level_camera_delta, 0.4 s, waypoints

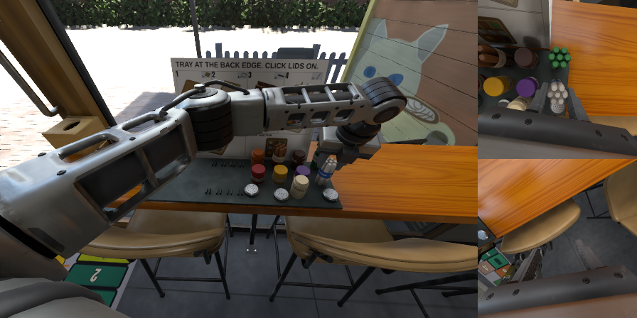R 510 229 159, 0 100 0, 96 0 -30, 70. L 245 331 335, 6 97 25, 98 0 -21, 36. Base. Head 17 43. Camera 413, 0 68 73, 100 0 0

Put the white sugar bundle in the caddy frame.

L500478500500500500490 B500500500 E499500
